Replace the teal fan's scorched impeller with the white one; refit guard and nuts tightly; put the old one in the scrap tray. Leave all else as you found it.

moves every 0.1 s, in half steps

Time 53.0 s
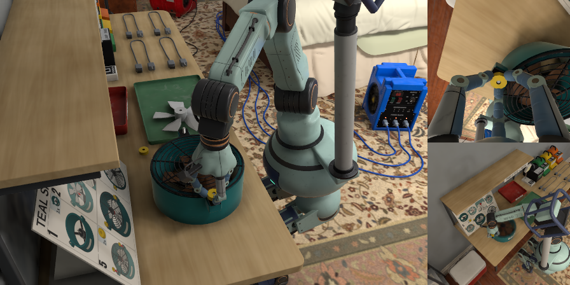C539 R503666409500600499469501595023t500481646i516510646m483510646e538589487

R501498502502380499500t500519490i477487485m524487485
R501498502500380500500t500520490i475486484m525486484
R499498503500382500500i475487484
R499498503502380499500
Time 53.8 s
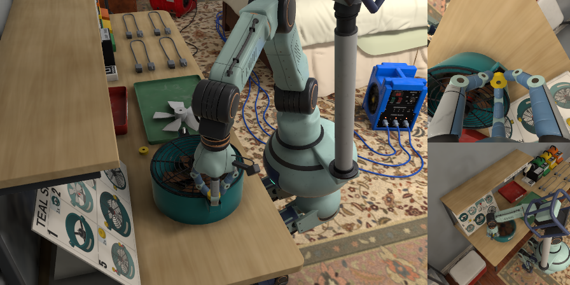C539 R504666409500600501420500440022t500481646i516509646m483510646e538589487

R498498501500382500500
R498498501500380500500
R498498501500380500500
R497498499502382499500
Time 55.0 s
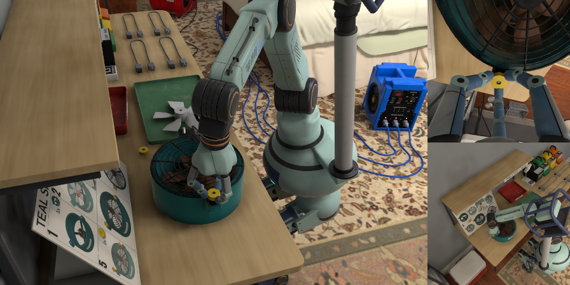C539 R503666409500600500598500518022t500482646i516509646m483510646e538589487

R500498500500382500500
R502498499500390500500t500515493i481490489m520489489
R502498499500434500500t500505498i493496497m507496497
Rt500499500i501500500m499501500
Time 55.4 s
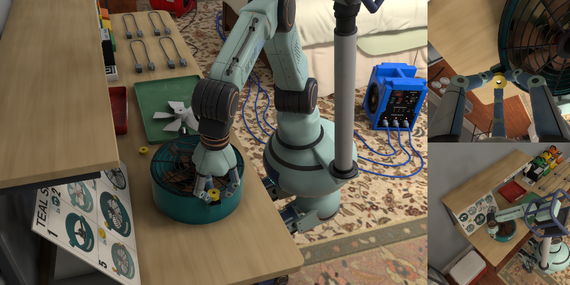C539 R503666409500600500562500579023t500481646i517510646m482510646e538589487

R500500500500510500500t500497500i503501500m498502500
R500500500500530500500t500495500i504502500m496502500
R500500500500562500500t500491500i507505500m493504500
R500500500500594500500i507505500
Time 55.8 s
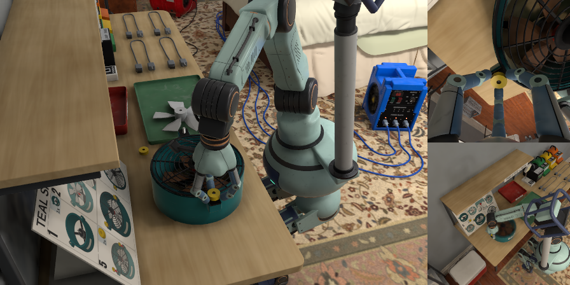C539 R503666409500600500578500562033t500475646i521512646m478512646e538589487

R500500500498610501500i505503500
R500500500498612501500t500499500
R500500500500610500500
R500500500500612500500
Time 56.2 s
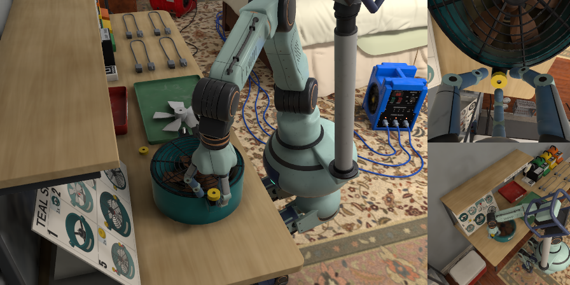C539 R503666409500600499600500495043t500470646i526515646m474515646e538589488

R500500500500612500500
R500500500500614500500
R500500500500614500500
R500500500498612501500t500504500i497498500m504498500
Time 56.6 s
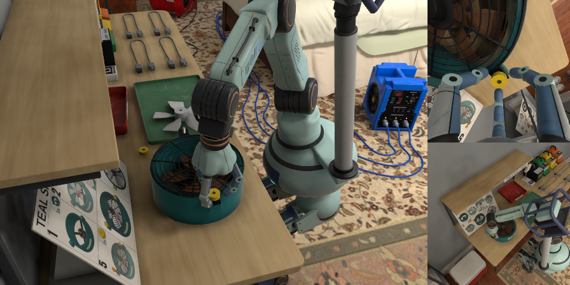C539 R503666409500600500554500416043t500471646i526515646m474515646e538589487

R500500500498614501500
R500500500500614500500t500504500i497498500m504498500
R500500500500612500500t500504500i496498500m504498500
R500500500500606500500t500504500m504498500
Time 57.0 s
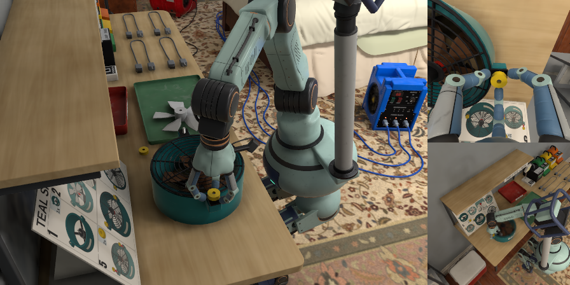C539 R503666409500600500483500401035t500475646i523513646m478513646e538589487

R500500500500568500500t500504500i496498500m504498500
Rt500504500i496498500m504497500
Rt500499500m504497500
Rt500499500i496498500m504497500
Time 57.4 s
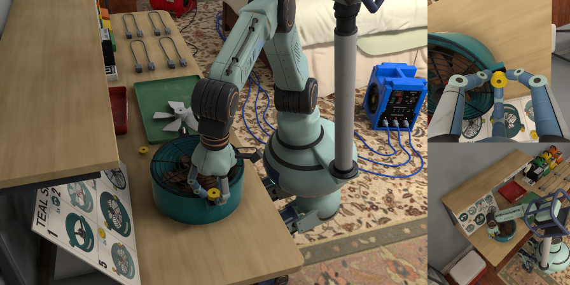C539 R503666409500600500446501416027t500478647i519511647m482510647e538589487

R500500500500492500500t500504499i497498499m504498499
R500500500500452500500t500512496i488493494m512493494
R500500500500408500500t500517493i482490490m518490489
R500500500500388500500t500512495i486491493m515493492
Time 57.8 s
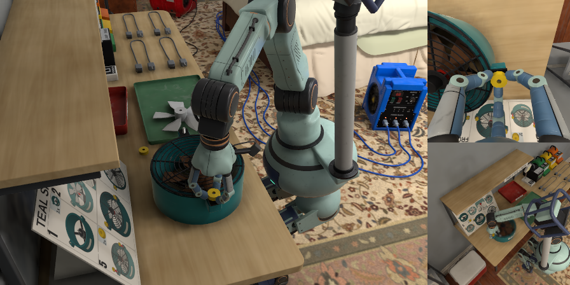C539 R503666409500600500479500402023t500480646i517511646m483508646e538589487

R500500500500384500500i487491493
R502500499502382499500t500509496i489491494m513495494
R500500500502384499500m513496494
R500500500502386499500i490491494
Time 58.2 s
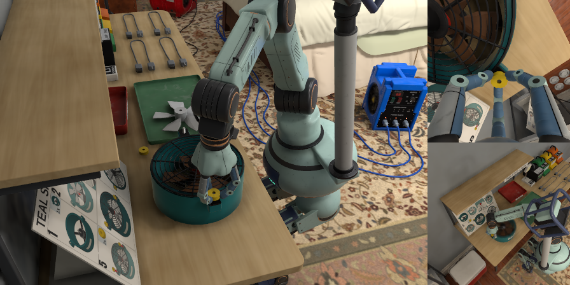C539 R503666409500600500560500420023t500480646i517511646m483508646e538589487

R501500502500382500500t500508496m512496494
R501500502500382500500i491492495
R501498502502384499500t500508497m512497495
R500498500502384499500
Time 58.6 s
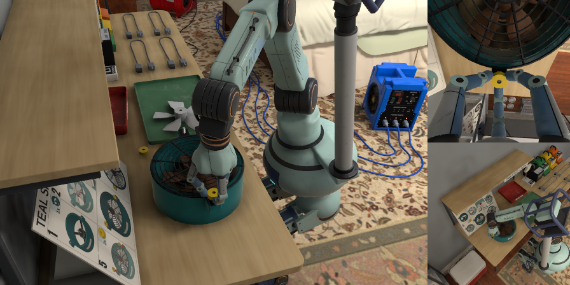C539 R503666409500600500600500496024t500480646i517511646m483509646e538589487

R500496500500386500500
R499494503500386500500
R499494503500392500500
R500496500502434499500
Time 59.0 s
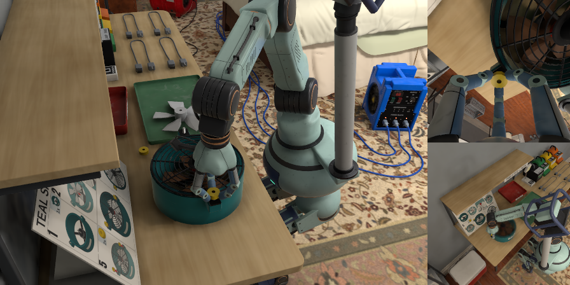C539 R503665409500600499570501572024t500480646i518511646m484510646e538588488

R499498503500474500500
hold
Rt500507497i491495496m510496496
R498498501t500508496i489494495m511496495
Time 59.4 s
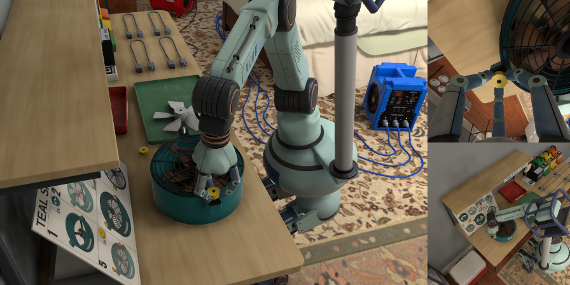C539 R504665409500600499561501579024t500480647i518510646m484510646e539588488

R498484501
R499466505
R498448520
R497444541500502500500t500506498i492495496m509497496
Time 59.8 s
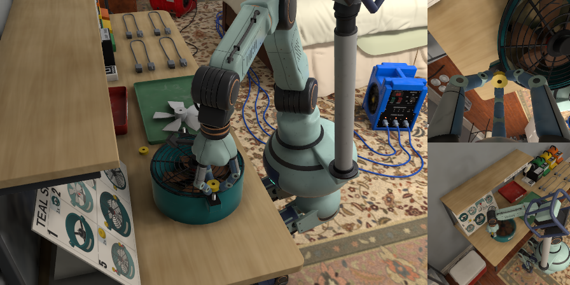C539 R503658411500600499561501579024t500480646i518511646m484510646e539587490

R491462580500512500500t500505498i493496497m508498497
R486484610502522499500i492495497
R486496625502530499500i491495496m508497497
R486500629502536499500t500506497i490494495m509496496
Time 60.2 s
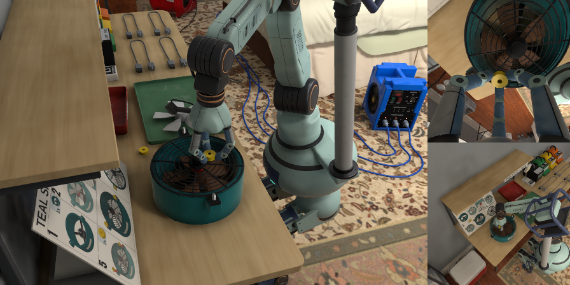C539 R501653432500600499572501570024t500480646i519511647m484511646e545581507

R488500628502540499500t500507497i488494494m510495495
R486500629503544501500m511495495
R485500628503546501500
R486500629503548501500i489494495
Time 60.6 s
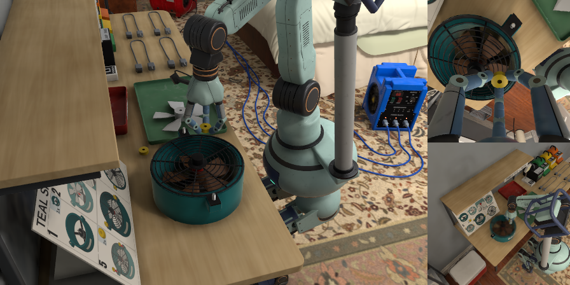C539 R498653459500600499590500544024t500480646i518511646m484510646e556577523

R486500629502550499500
R486498629502552499500
R487500626503552501500
R486500629503554501500
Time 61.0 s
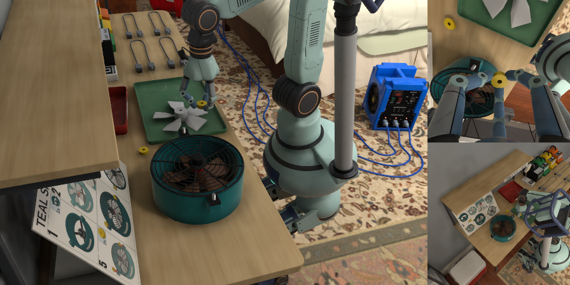C539 R495653487500600498600500508024t500480646i518511646m484510646e571576528

R486500629504554500500
R485500628504552500500
R485500628503552501500
R485500628503552501500
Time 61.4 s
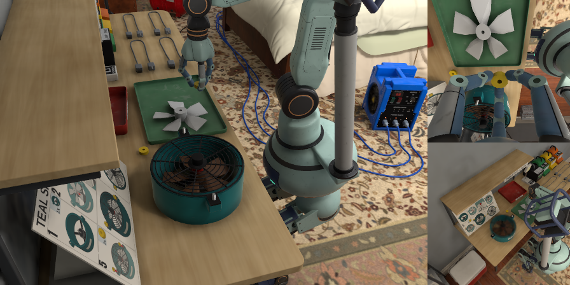C539 R492653515500600498595500469024t500480646i518511646m484510646e577576518

R485500628503550498500
R484500630503548498500
R482506631504546500500
R486516625504542500500
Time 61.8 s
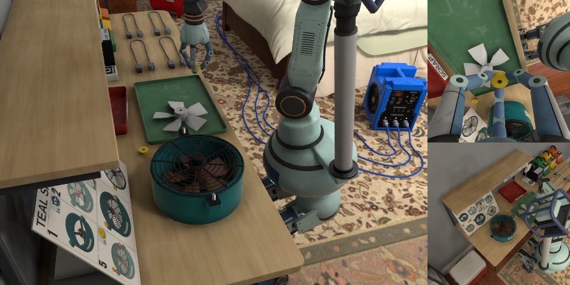C539 R489653539500600498580499441024t500480646i518511646m484510646e568576510

R488544609504540500500
R489578590503538501500
R492606553502528499500
R495618524502518499500
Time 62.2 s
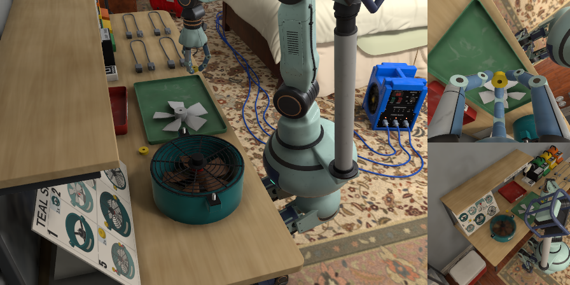C539 R486668561500600499559499419024t500480646i518511646m484510646e554577515

R499614505503510501500
R498594501
R500568500
R500546500t500505498i491496496m509497496
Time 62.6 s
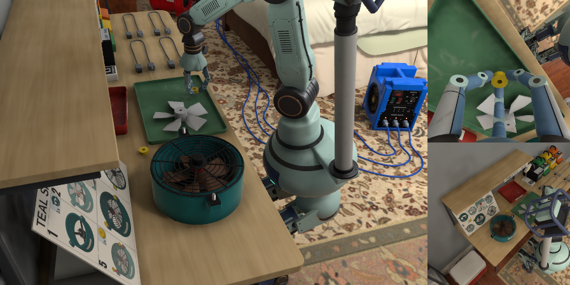C539 R486687562501600499556499417024t500480646i518511646m484510646e546579520

R500522500t500502499i497499499m503499499
R500506500t500499500i501500500m499501500
Rt500497500i503501500m497502500
Rt500495500i504502500m496502500
